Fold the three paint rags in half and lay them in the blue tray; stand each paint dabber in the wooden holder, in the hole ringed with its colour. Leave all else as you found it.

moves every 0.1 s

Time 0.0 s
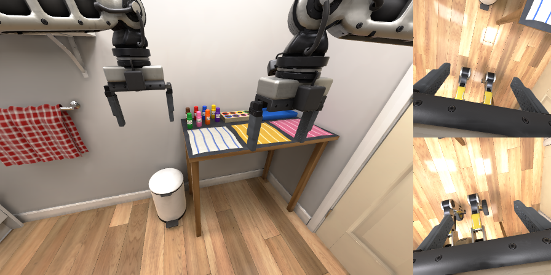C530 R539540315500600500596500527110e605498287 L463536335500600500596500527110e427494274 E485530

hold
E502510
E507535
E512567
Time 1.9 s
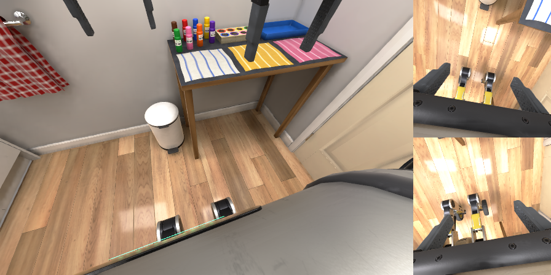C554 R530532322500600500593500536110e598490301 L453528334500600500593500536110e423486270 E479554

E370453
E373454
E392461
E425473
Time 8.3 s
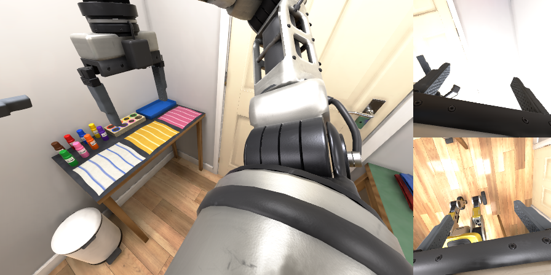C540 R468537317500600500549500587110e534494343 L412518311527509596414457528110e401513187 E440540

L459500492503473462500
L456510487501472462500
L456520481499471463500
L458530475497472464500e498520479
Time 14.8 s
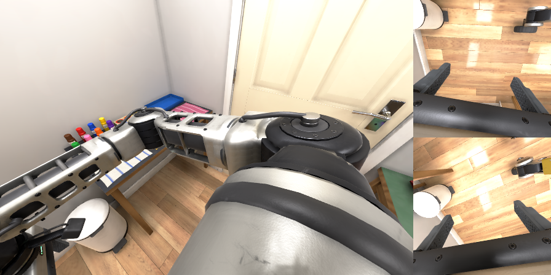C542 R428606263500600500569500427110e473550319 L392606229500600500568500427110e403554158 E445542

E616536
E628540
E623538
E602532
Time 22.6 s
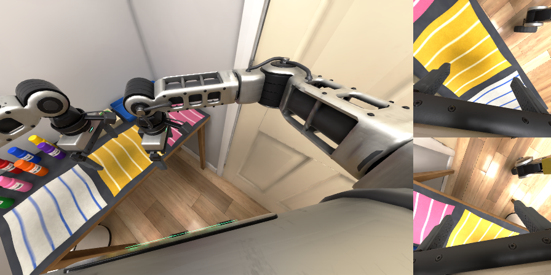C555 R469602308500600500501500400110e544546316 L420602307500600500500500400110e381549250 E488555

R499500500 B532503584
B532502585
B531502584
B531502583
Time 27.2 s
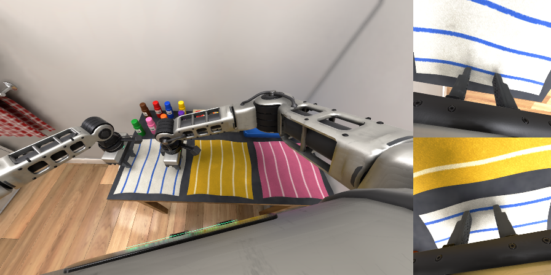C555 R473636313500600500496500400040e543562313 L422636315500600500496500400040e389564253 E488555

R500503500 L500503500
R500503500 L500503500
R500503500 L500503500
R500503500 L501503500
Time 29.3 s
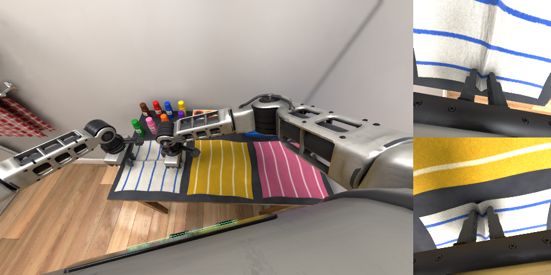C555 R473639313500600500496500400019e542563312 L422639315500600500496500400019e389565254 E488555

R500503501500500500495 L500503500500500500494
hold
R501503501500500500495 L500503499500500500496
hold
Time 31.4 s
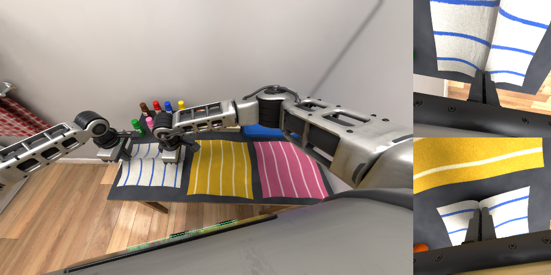C555 R473629313500600500496500400002e544558315 L422629315500600500496500400002e387561253 E488555

R501476500 L500477500
R501477499 L501477500
R502477499 L502477499
R504477498 L503477498
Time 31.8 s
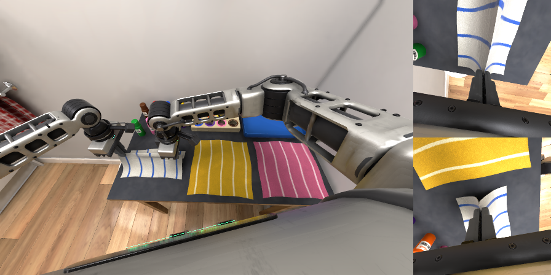C555 R474619312500600500496500400002e545554317 L423618314500600500496500400002e385558253 E488555

R505477497 L504477497
R506478496 L506478496
R506478496 L506478496
R507478496 L507478495
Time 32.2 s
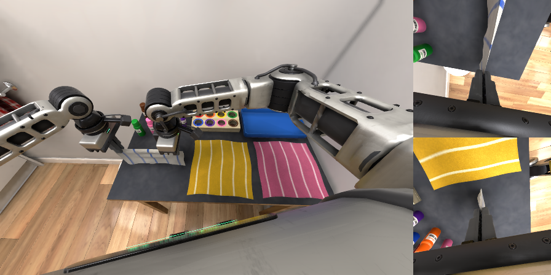C555 R476609311500600500495500400002e548549319 L425608313500600500496500400002e384555253 E488555

R508478494 L508477495
R509478494 L509478494
R508480495 L508480494
R506485496 L506486496
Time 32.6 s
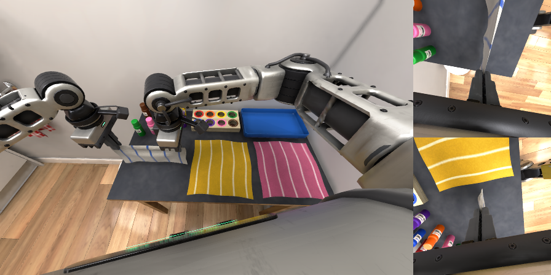C555 R479599309500600500496500400002e551545320 L428599310500600500496500400002e384552254 E488555

R504491497 L504492498
R502496498 L502496499
hold
hold
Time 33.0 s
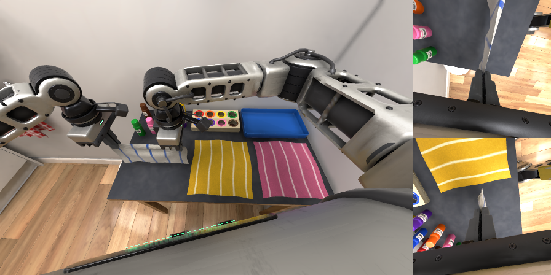C555 R481597308500600500495500400002e552544321 L429596310500600500496500400002e384552255 E488555

hold
B500500495
B500500481
R501501501 L501500500 B501500463
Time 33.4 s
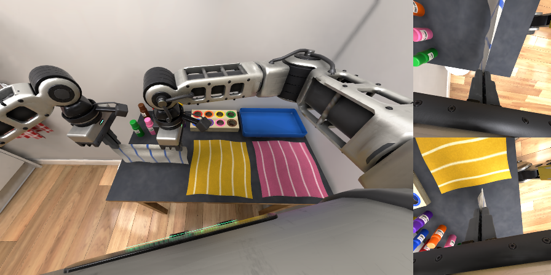C555 R481597308500600500496500400002e552544321 L430597310500600500496500400002e384552255 E488555

B502500450
L501500501 B502500448
B501500455
R500499499 B501500471
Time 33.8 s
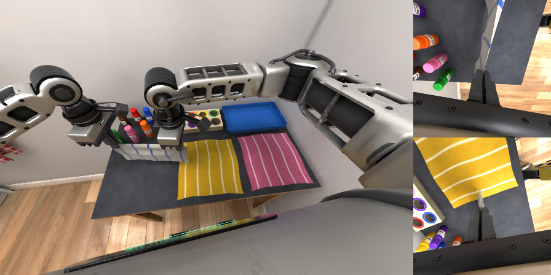C555 R481597308500600500496500400002e553544320 L430597310500600499496499400002e384552257 E488555

hold
R499500500 L499500499 B500500499
B500500500
B500500497
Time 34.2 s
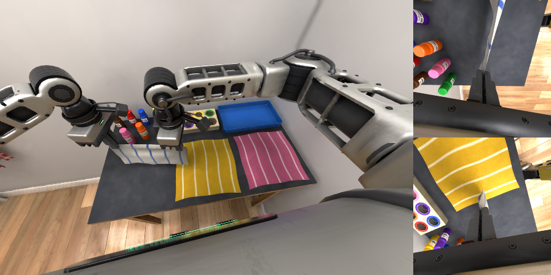C555 R481597308500600500496500400002e552544321 L430597310500600500496500400002e384552255 E488555

B500500494
R500500500 B500500492
B500500491
B500500490
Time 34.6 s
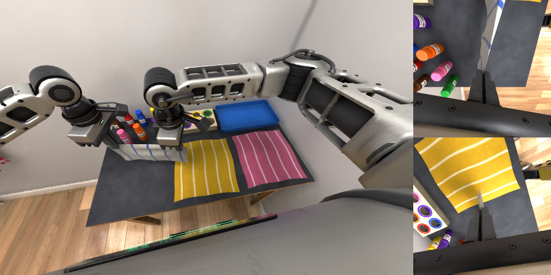C555 R481597308500600500496500400002e552544321 L430597310500600500496500400002e384552255 E488555

B501500489
B501500488
B500500487
B500500486
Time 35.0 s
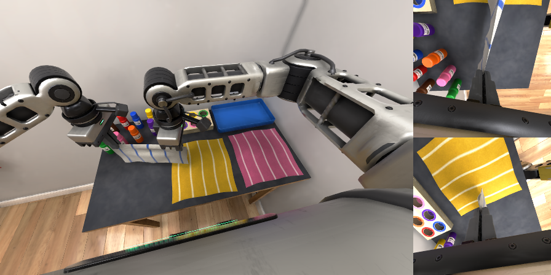C555 R481597308500600500496500400002e552544320 L430597310500600499496499400002e384552255 E488555

L500500500 B500500485
B501500484
B501500483
B501500483
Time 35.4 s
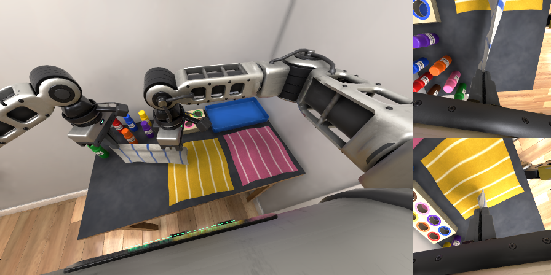C555 R481597308500600500496500400002e552544321 L430597310500600500496500400002e384552255 E488555

B500500483
B500500482
B500500482
B501500482
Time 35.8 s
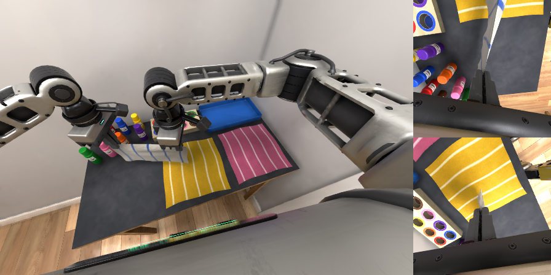C555 R481597308500600500496500400002e552544321 L430597310500600500496500400002e384552255 E488555

B501500483
B501500483
B500500483
B500500484
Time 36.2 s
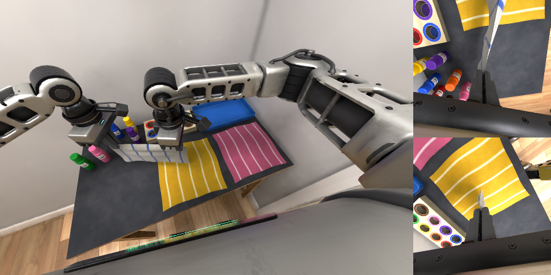C555 R481597308500600500496500400002e552544320 L430597310500600499496499400002e384552256 E488555

B500500485
B501500486
B501500486
B500500487
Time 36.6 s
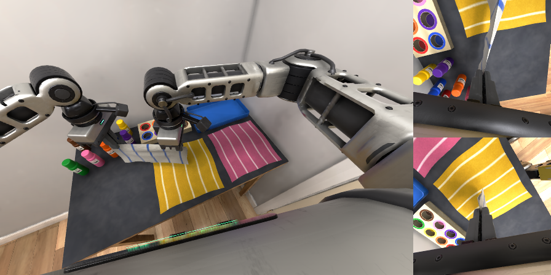C555 R481597308500600500496500400002e552544321 L430597310500600500496499400002e384552255 E488555

B500500489
B500500490
B501500491
B500500492
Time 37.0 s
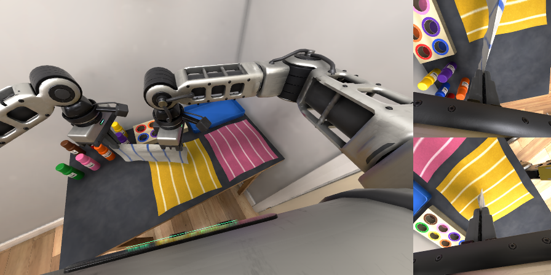C555 R481597308500600500496500400002e552544321 L430597310500600500496500400002e384552255 E488555

B500500494
B500500496
B500500497
hold
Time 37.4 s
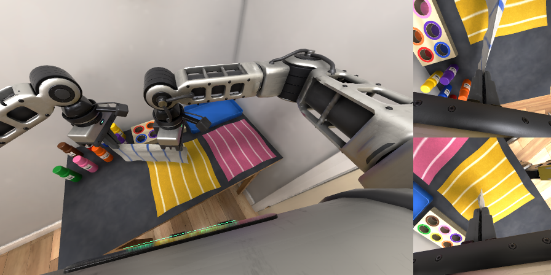C555 R481597308500600500496500400002e552544320 L430597310500600500496500400002e384552255 E488555

hold
hold
hold
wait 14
R501500504501499500500 L501500502501499500500
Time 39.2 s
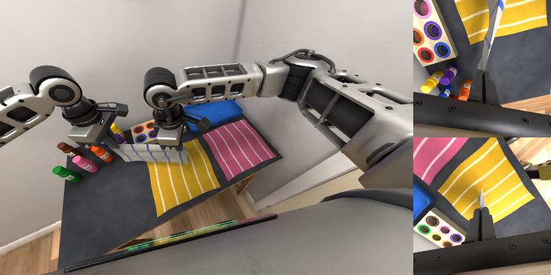C555 R481597308500600500496500400002e552544321 L430597310500600500496500400002e384552255 E488555

R502500510503497500500 L503500506503498500500
R504500519505495501500 L506500510505496500500
R505500526507494502500 L508500514507493500500
R506500531508493502500 L509500516509492500500
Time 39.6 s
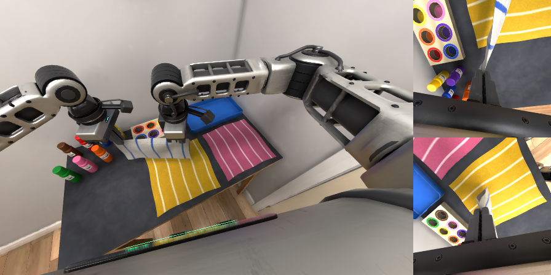C555 R482597317498600508504508400002e555542321 L432597315500600508504508400002e385553257 E488555

R506499532509492502500 L509500517510493500500
R506499532509491502500 L509500517509492501500
R505499531509491502500 L509499518509492500500
R506500532509492501500 L509499518509492500500
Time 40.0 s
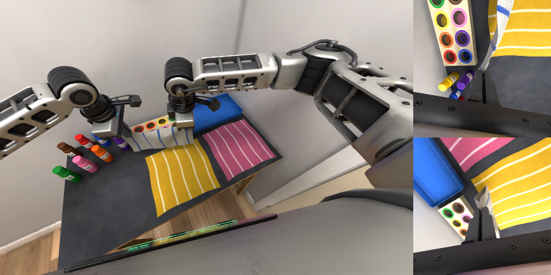C555 R485597331493598520516521404002e560540321 L436596322497598521516522404002e387555259 E488555

R506500532509492501500 L509500517509492500500
R505499532509492502500 L509500517509492500500
R505499531509491502500 L509499517509492500500
R506499531509491502500 L509499517509492501500
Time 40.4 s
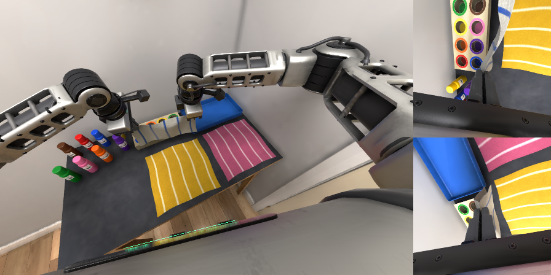C555 R487596345488594532528534410002e565539321 L440596330494594534527534410002e391557263 E488555

R506499531509492502500 L508500517509492501500
R505499530508492502500 L508500516509492500500
R504499528508492501500 L507499514509493500500
R503499521506494501500 L505499511507495500500
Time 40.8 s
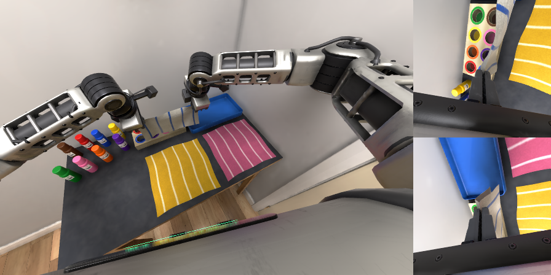C555 R489596357481589541537545418002e569538320 L443596336489589544536545418002e394559266 E488555

R503499513504497501500 L504499507504497500500
R501500506
hold
L499500501
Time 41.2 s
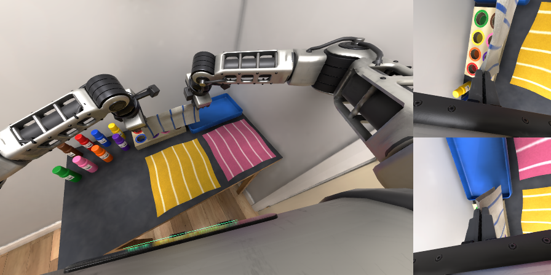C555 R489596359480588542538547420002e570539320 L444596338488588546538547420002e396560267 E488555

hold
R500500500500499500500 L500500500500499500500
hold
hold
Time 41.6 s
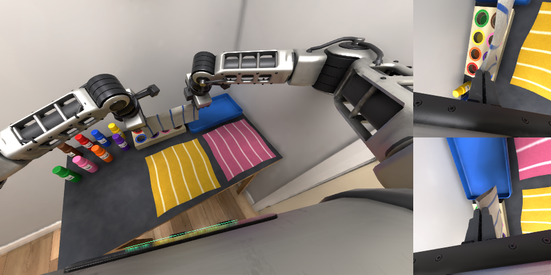C555 R489596359480588542538547420002e570539320 L444596338488588546538547420002e396560267 E488555

hold
hold
hold
hold
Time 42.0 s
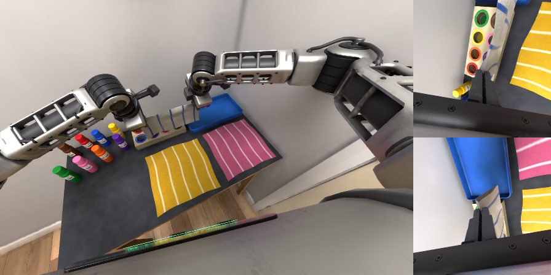C555 R489596359480588542538547420002e570539320 L444596338488588546538547420002e396560267 E488555

hold
hold
hold
hold
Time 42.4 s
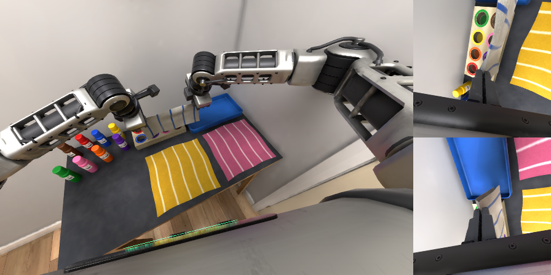C555 R489596359480588542538547420002e570539320 L444596338488588546538547420002e396560267 E488555

hold
hold
hold
hold
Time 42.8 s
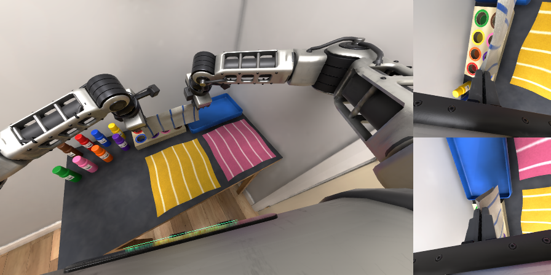C555 R489596359480588542538547420002e570539320 L444596338488588546538547420002e396560267 E488555

hold
hold
hold
hold
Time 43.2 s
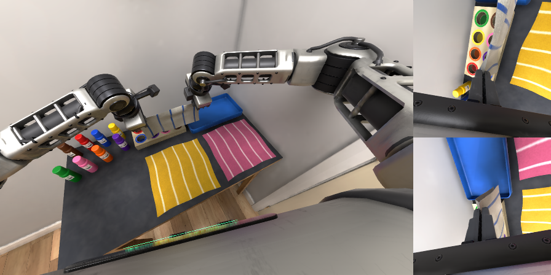C555 R489596359480588542538547420002e570539320 L444596338488588546538547420002e396560267 E488555

hold
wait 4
Re500513498
Re502529494
Re499535492
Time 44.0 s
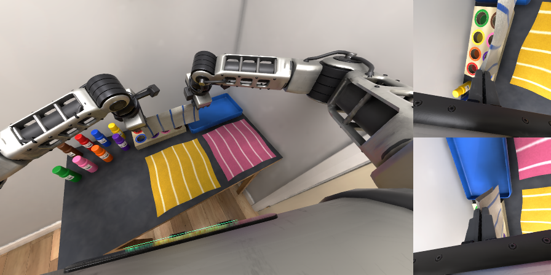C555 R489596359480588542538547420002e571544319 L444596338488588546538547420002e396560267 E488555

R500500500e497534491
Re494534489
Re492534488
Re490532487
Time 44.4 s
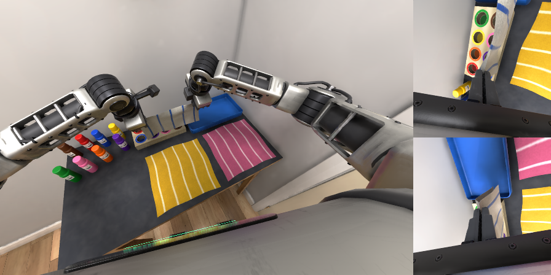C555 R489596359480588542538547420002e568559315 L444596338488588546538547420002e396560267 E488555

Re488531486
Re485530484
Re482529483
Re480527482
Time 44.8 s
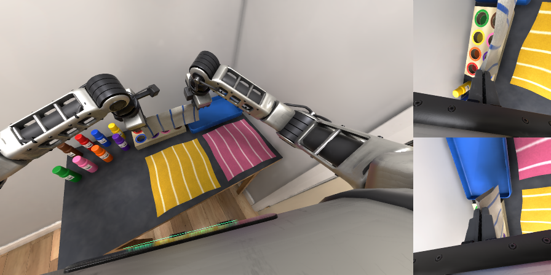C555 R489596359479588542538547420002e562572308 L444596338488588546538547420002e396560267 E488555

Re478525481
Re476522480
R500500500e478518482
Re486510489 L500500500
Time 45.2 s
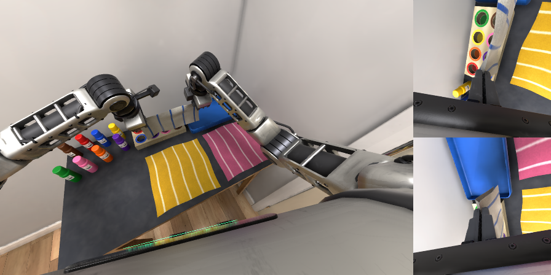C555 R489596359479588542538547420002e553582300 L444596338488588546538547420002e396560267 E488555

hold
hold
hold
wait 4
R501500500 L501500500
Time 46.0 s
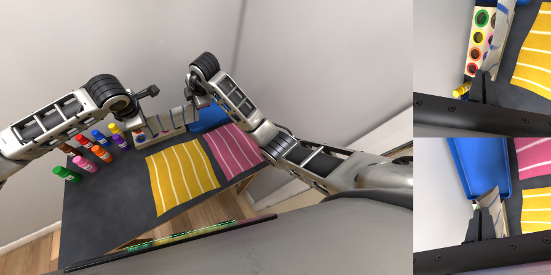C555 R489596359480588542538547420002e551583299 L444596338488588546538547420002e396560267 E488555

R504500502 L504500502
R508500505e511497504 L508500505
R515500510501500500500e519493508 L515500510501500500500
R521500514e526491509 L521500513
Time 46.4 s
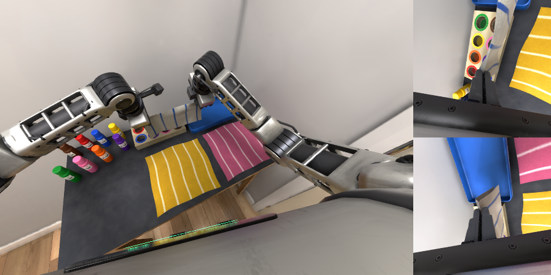C555 R492596361480588542538547420002e556581301 L446596339488588546538547420002e399561270 E488555

R523500516501500501500e529488510 L524500516502501500500
R523500517501500501500e529486510 L524500517
R522499518e523488507 L523499518502500499500
R521499519501499501500e516492503 L521499518502500499500
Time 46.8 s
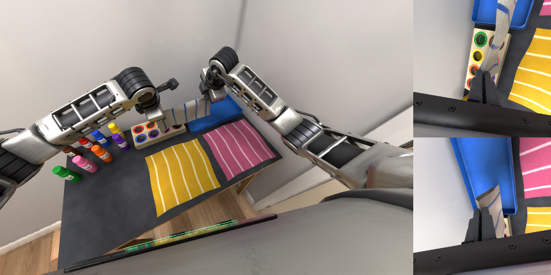C555 R502596368479587544538548421002e567576304 L457596346488587548538548421002e408561278 E488555

R520500519e511495501 L520500518
R520501519502500500500 L520500518502500500500
R518500519 L519500519
R517499519 L518500519502501499500
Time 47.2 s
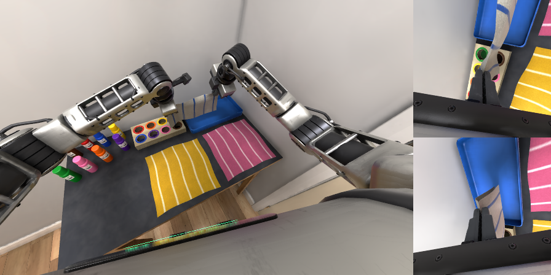C555 R511596377478587545538550422002e571574305 L466596355489586550538550422002e417561284 E488555

R516499519501500501500 L517500519
R516500519 L516500519502500500500
R516501520502499501500 L516499519502500500500
R515500520 L515500519
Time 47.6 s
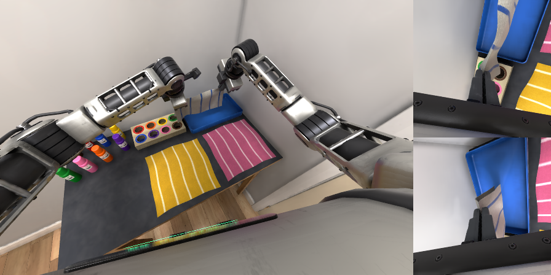C555 R517596385477586546538551423002e574571307 L473596363489585552538551423002e425560288 E488555

R514500519501500500500 L514500519502501499500
R513500519501500500500 L513500520
R513501520502500501500 L513501520502500500500
R513503521502500501500 L513503520503500500500
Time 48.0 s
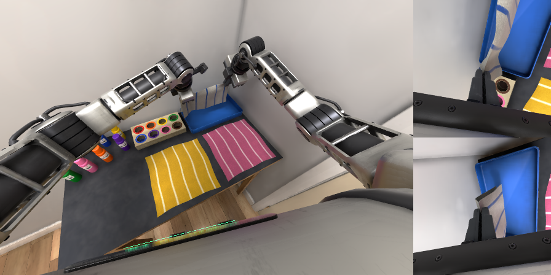C555 R524596394476585548538553424002e574568309 L479596372490584554538553424002e434557292 E488555

R512507523503500501500 L512507522504501500500
R508511523503500501500 L510510524504501501500
R503514521503500501500 L504513522504500501500
R498515519504500501500 L499515519504500501500
